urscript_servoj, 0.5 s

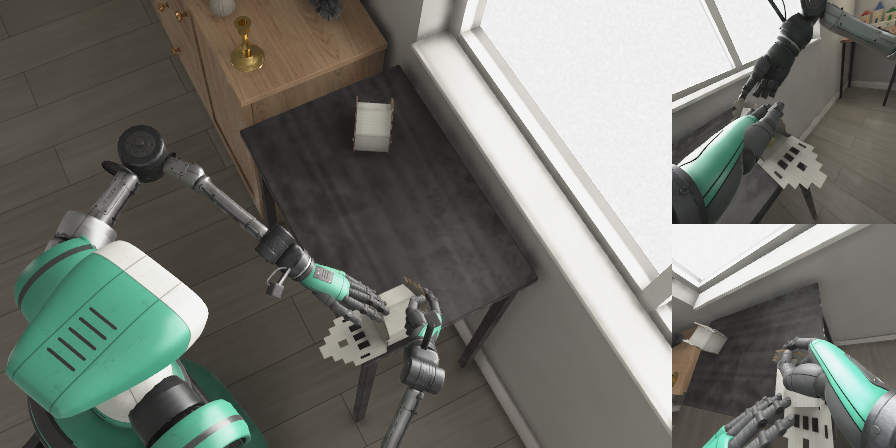R joints 44 51 -8 108 80 -75 77, 572 -209 943, 3 89 -46, 85 -26 -46, 0, tips 33 78 95, 29 110 121, 5 40 64, -10 38 59, -22 37 55. L joints 108 30 -95 110 78 -34 48, 458 -139 889, -19 -40 -90, -68 71 -18, 29, tips 55 -104 74, 27 -143 97, 3 -153 101, -18 -144 98, -39 -120 88. Torso joints 147. Base. Camera 116 -503 2450, 28 31 -91, 76 -65 2
servoj([0.7647, 0.8982, -0.1406, 1.8908, 1.3956, -1.3169, 1.3391]) # right
rq_move(255) # right
set_thumb([0.033, 0.078, 0.095]) # right
set_index([0.029, 0.110, 0.121]) # right
set_middle([0.005, 0.040, 0.064]) # right
set_ring([-0.010, 0.038, 0.059]) # right
set_little([-0.022, 0.037, 0.055]) # right
servoj([1.8815, 0.5178, -1.6637, 1.9230, 1.3593, -0.5954, 0.8317]) # left
rq_move(178) # left
set_thumb([0.055, -0.104, 0.074]) # left
set_index([0.027, -0.143, 0.097]) # left
set_middle([0.003, -0.153, 0.101]) # left
set_ring([-0.018, -0.144, 0.098]) # left
set_little([-0.039, -0.120, 0.088]) # left
set_torso([0.147])
set_base([0.000, 0.000, 0.0000])

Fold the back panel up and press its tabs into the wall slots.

servoj([0.6510, 0.9314, -0.0662, 2.0042, 1.3991, -1.2759, 1.3605]) # right
set_index([0.029, 0.108, 0.122]) # right
servoj([1.8816, 0.5055, -1.6664, 1.9058, 1.3997, -0.6095, 0.8079]) # left
rq_move(173) # left
set_index([0.027, -0.143, 0.098]) # left
set_middle([0.002, -0.154, 0.100]) # left
set_ring([-0.019, -0.140, 0.102]) # left
set_little([-0.040, -0.123, 0.085]) # left
set_base([0.000, 0.000, -0.0001])
